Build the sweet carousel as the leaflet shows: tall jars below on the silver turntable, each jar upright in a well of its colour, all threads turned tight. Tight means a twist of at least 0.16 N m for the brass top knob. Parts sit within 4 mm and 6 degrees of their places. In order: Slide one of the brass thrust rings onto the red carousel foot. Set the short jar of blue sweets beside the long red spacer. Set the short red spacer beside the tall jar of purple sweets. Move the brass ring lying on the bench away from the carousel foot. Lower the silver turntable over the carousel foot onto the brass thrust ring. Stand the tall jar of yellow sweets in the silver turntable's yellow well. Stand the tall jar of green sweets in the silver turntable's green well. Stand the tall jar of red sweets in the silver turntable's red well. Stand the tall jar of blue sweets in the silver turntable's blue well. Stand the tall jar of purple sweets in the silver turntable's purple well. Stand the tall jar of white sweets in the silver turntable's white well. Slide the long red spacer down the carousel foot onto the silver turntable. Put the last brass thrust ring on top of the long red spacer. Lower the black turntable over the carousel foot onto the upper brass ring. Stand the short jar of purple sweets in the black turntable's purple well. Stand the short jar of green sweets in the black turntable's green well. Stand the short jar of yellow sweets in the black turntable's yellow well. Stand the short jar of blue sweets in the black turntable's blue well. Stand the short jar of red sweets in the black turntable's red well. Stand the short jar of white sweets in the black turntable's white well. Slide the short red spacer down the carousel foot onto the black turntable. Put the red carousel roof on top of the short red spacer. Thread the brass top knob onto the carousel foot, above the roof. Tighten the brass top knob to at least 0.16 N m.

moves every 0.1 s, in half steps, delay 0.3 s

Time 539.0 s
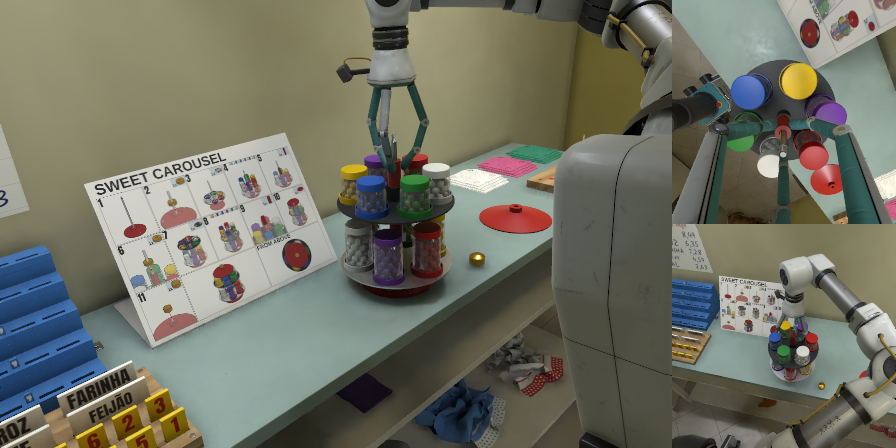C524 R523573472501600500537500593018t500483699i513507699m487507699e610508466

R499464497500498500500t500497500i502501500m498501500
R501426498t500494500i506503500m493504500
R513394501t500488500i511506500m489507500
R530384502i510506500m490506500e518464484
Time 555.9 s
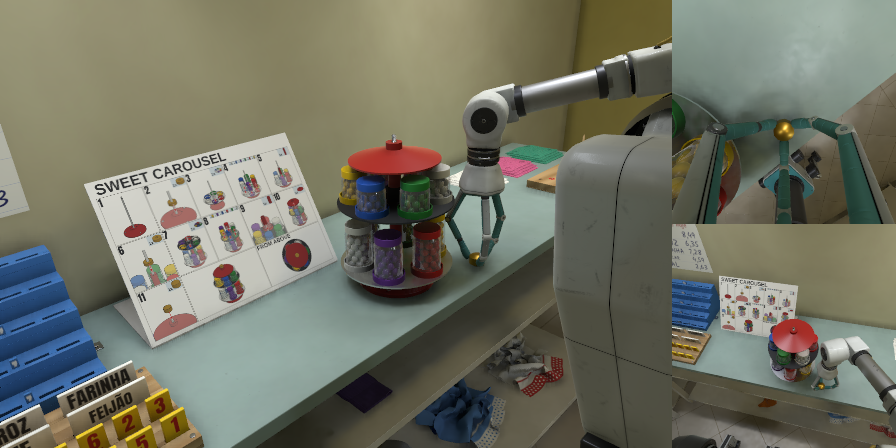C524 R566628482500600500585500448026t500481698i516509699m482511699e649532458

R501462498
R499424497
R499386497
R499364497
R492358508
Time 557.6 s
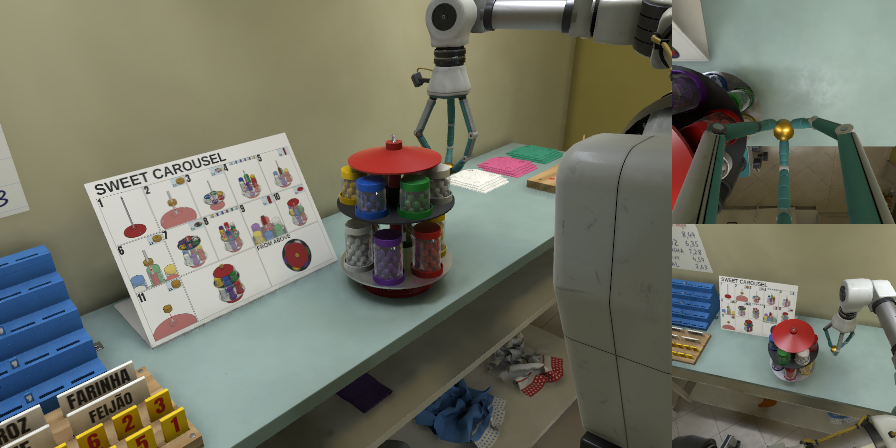C524 R553584505500600499597500526026t500481698i516509699m482511699e631518464

R449424462502394501500
R452420440502394501500
R453416423500394500500
R454416412500396500500
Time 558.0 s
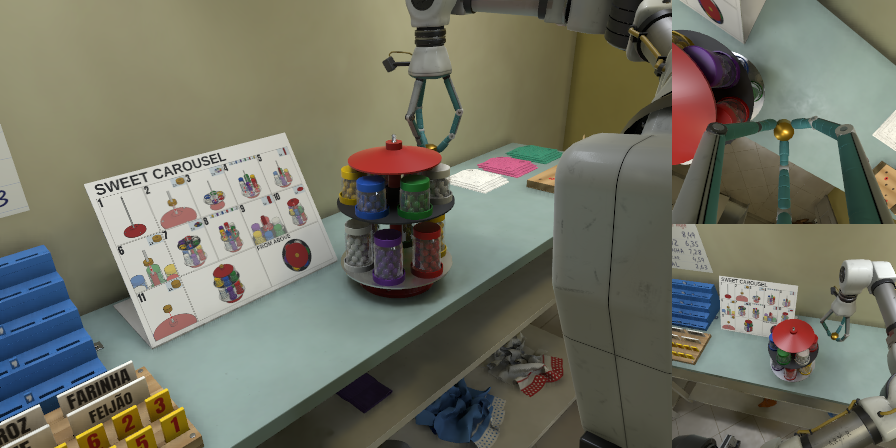C524 R544575509500600500567500574026t500481698i516510699m482511699e622514465

R453414407500396500500
R454414406501396498500e468466493
R454414406501394498500e465464491
R454412406500394500500e463462490
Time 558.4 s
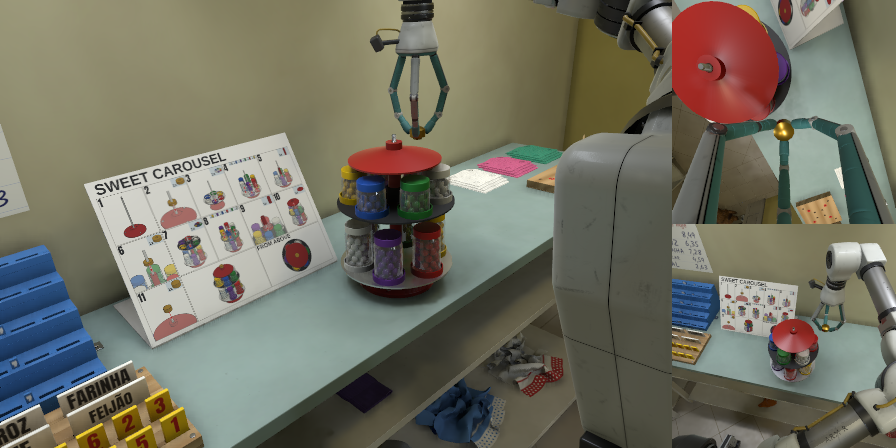C524 R537562499500600500516500599026t500481698i516510699m482511699e617509465

R454418406500396500500e458464490
R459442414498406499500
R465476426500418500500
R477520448498444499500
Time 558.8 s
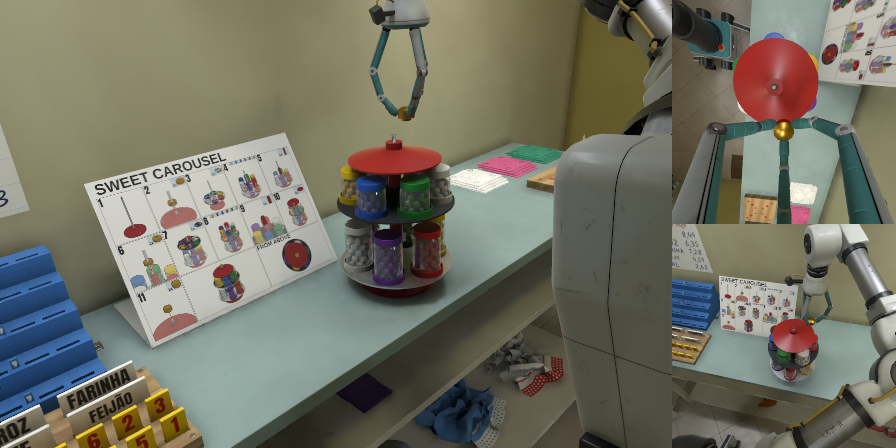C524 R529550485500600501460499592026t500481698i516510699m482511699e612503463

R489548471t500511497m519490493
R497546488500488500500
hold
R500510496
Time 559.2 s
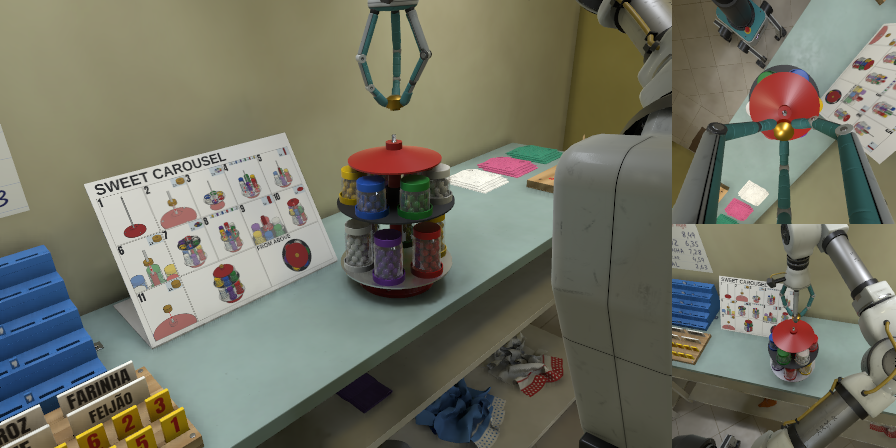C524 R523544473500600501423500564026t500481698i516510699m482511699e607500463

hold
hold
hold
hold
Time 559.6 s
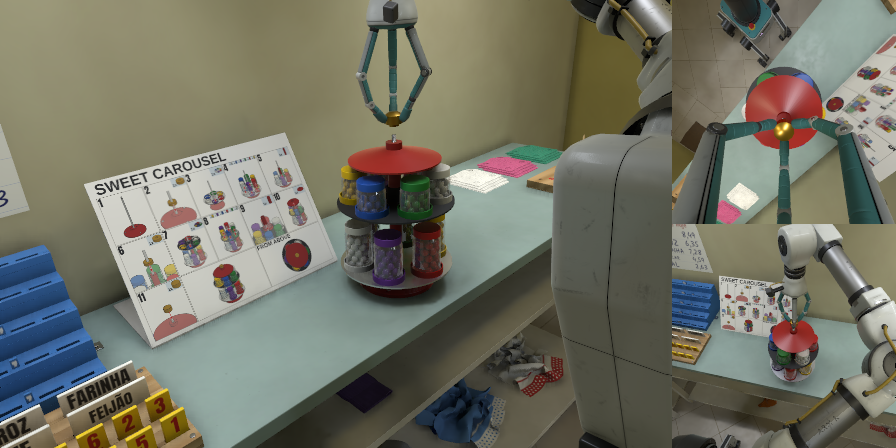C524 R523550472500600500420500560026t500481698i516510699m482511699e608503464

hold
hold
R502496495
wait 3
R499498497
hold
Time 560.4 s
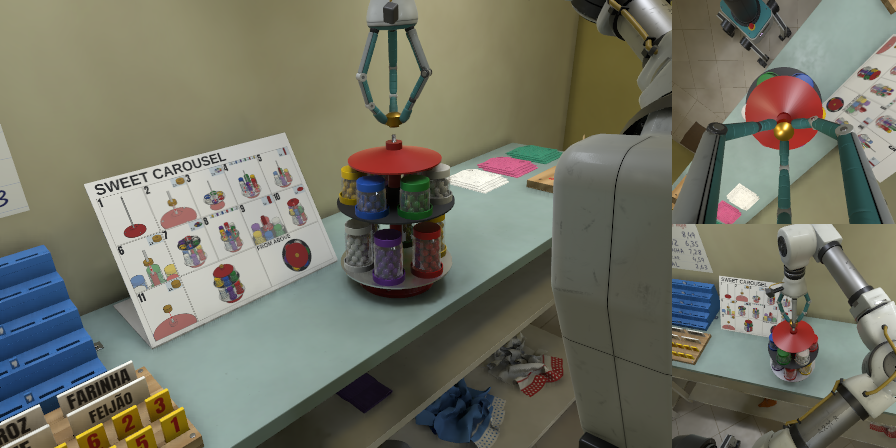C524 R523550472500600500420500560026t500481698i516510699m482511699e608503464

hold
R500500496
R499504497
R499508497498500499500
R499510497
R497512497i481492494
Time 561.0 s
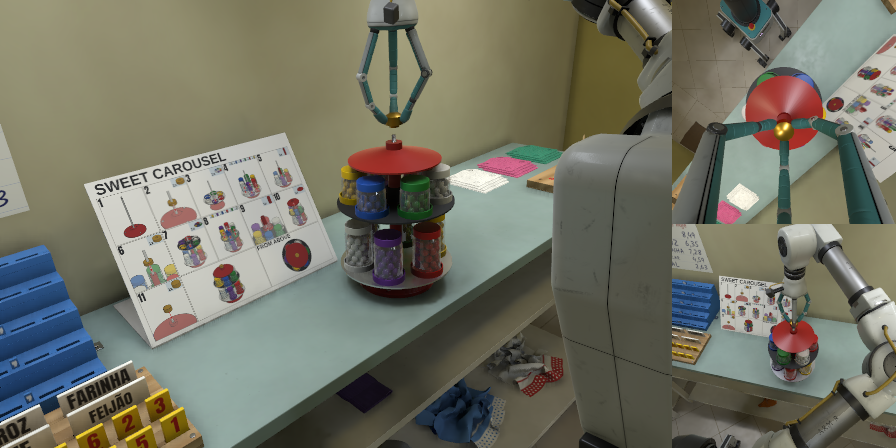C524 R523550472500600500420500560026t500481698i516510699m482511699e608503464

R497512497
R499512497
R499512497
R501510498
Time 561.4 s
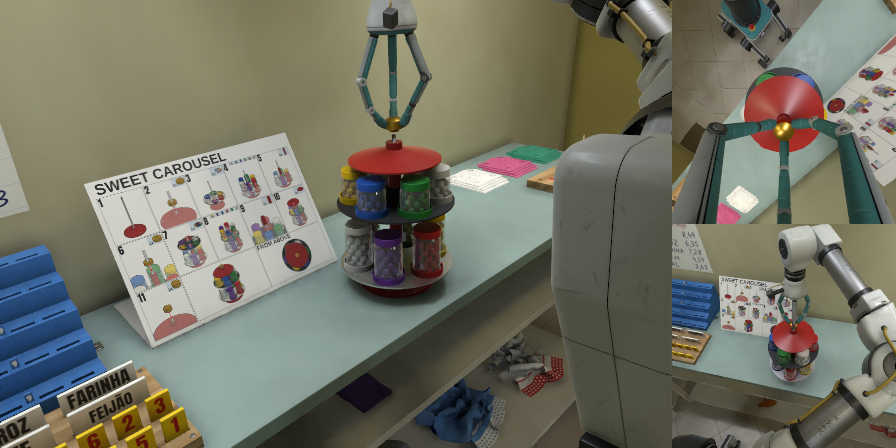C524 R523552472500600499420501560026t500481698i516510699m482511699e608504464

R500510496
R500510496
R500510496
hold
